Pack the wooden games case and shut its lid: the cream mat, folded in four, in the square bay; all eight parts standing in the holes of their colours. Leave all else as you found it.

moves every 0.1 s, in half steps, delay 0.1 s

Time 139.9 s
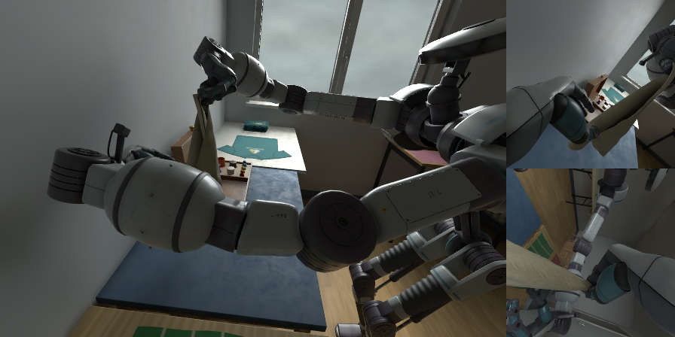C526 R467532412461538416591500458000t518547654i529559654m505560654e548548524 L449574395568545557564500423031t521468654i530416655m506416654e537568323

L558466503t500499500i500501500m500501500
L554482510t500498500i500501500e530516447
L546496517t500503500i500499500
L541506519t500502500i500499500
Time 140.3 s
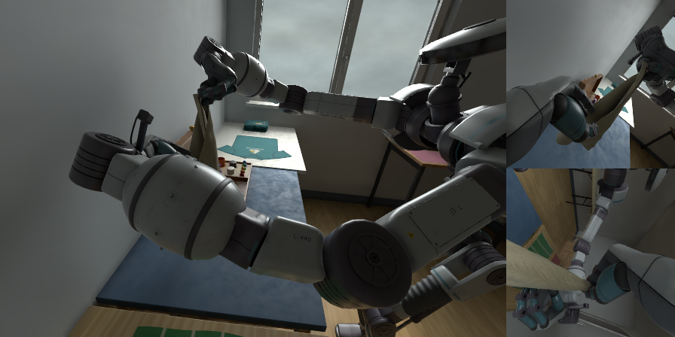C526 R468531412461538416591500458000t518547654i529559654m505560654e548548524 L461568396568546557564500423024t521464653i530420654m506418654e544573309

L538508517
L535510514
L531516509
L515528505
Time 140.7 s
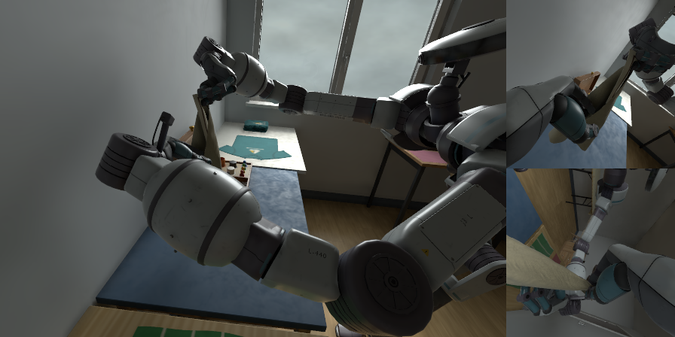C526 R467532412461538416591500458000t518547654i529559654m505560654e548548524 L469570399568546557564500423026t521465653i530419654m506418654e548577304

L500542500
L489548497e503514506
L487550495e503514506
L490550496e501516507
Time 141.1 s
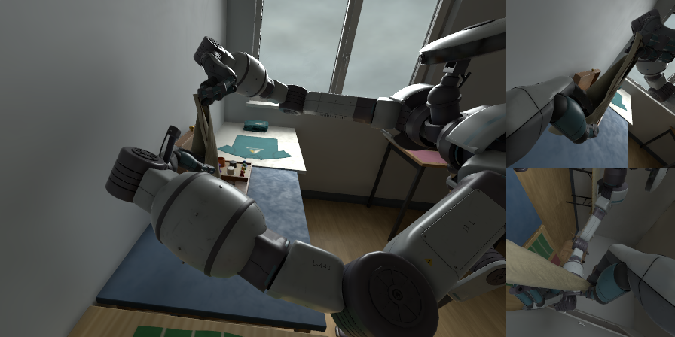C526 R467532412461538416591500458000t518547654i529559654m505560654e548547524 L469578399568546557564500423026t521465653i530419654m506418654e549580304

L490550496e501518510
L490546496e500514511
L492542497e500512508
L494528497
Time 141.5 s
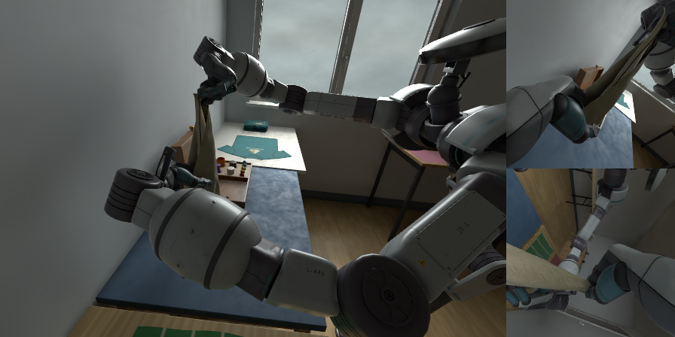C526 R468531412461538416591500458000t518547654i529559654m505560654e548547524 L467588398568545557564500423026t521465653i530419654m506418654e549584307

hold
hold
hold
hold
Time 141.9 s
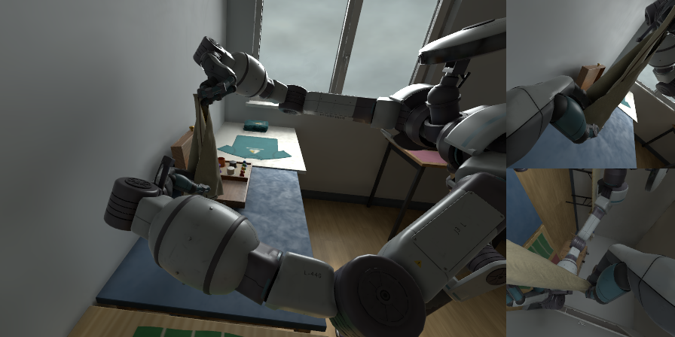C526 R467532412461538416591500458000t518547654i529559654m505560654e548548524 L466591398568545557564500423026t521465653i530419654m506418654e549584307

hold
hold
hold
hold
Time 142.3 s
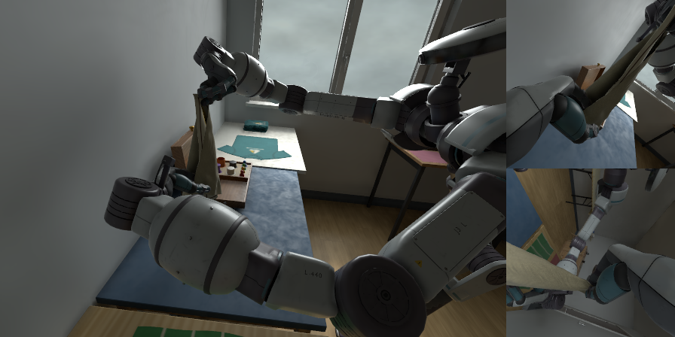C526 R467532412461538416591500458000t518547654i529559654m505560654e548548524 L466591398568546557564500423026t521465653i530419654m506418654e549584307

hold
hold
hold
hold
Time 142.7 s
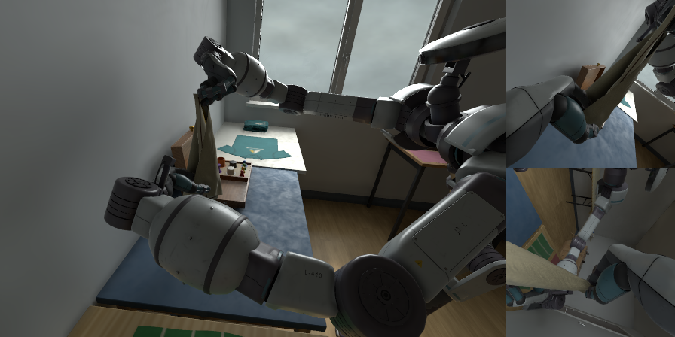C526 R468532412461538416591500458000t518547654i529559654m505560654e548548524 L466591398568546557564500423026t521465653i530419654m506418654e549584307

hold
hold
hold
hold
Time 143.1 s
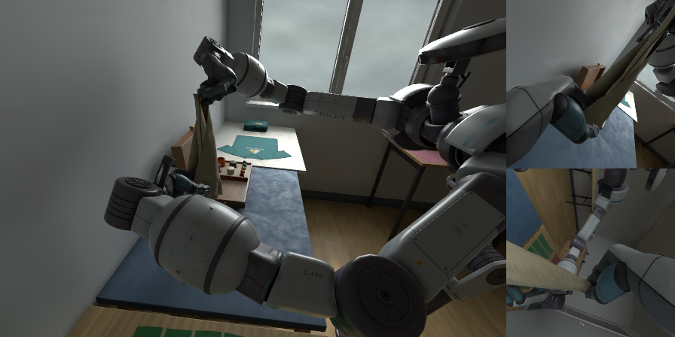C526 R468532412461538416591500458000t518547654i529559654m505560654e548548524 L466591398568546557564500423026t521465653i530419654m506418654e549584307

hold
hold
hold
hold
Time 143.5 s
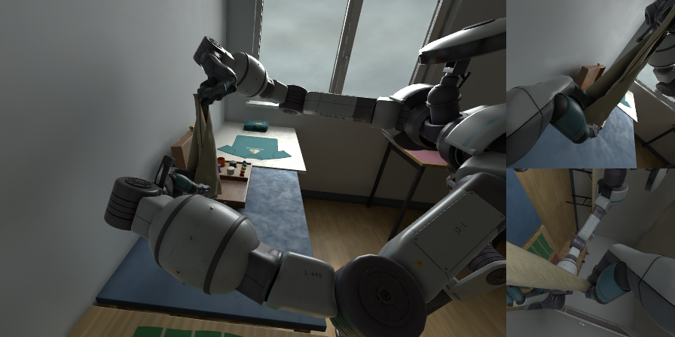C526 R467532412461538416591500458000t518547654i529559654m505560654e548548524 L466591398568546557564500423026t521465653i530419654m506418654e549584307

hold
L499508501
L496514501t500496500i500503500m500504500
L496512501i500504500
Lt500496500i500504500m500504500
L500500500t500496500i500504500m500504500
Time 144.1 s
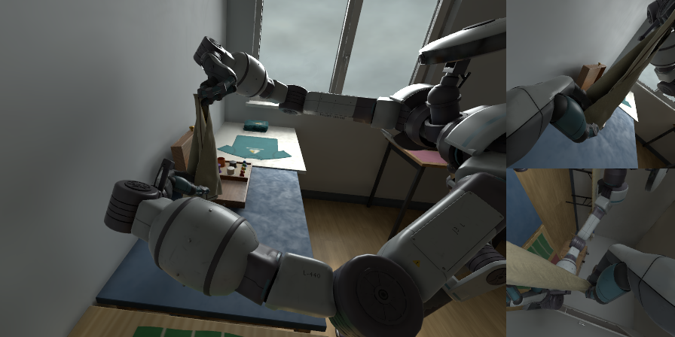C526 R467532412461538416591500458000t518547654i529559654m505560654e548548524 L466593398568545557564500423020t521462653i530422654m506422654e549585308

Li500504500m500504500
Lt500497500i500504500m500504500
Lt500497500i500504500m500505500
Lt500496500i500504500
